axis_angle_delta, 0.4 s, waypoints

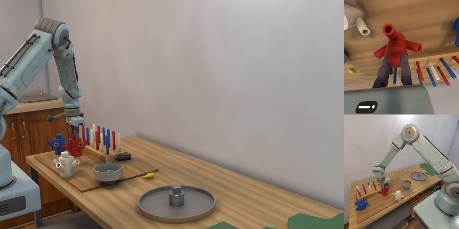R 467 329 136, 0 1 -100, -1 100 1, 23. Base. Camera -105 -1153 521, 58 79 -20, 80 -60 -3

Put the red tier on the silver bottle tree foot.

position: 2.5 -13.7 3.1; rotation: -0.63 0.75 -0.22 0.1; gripper: 0.0
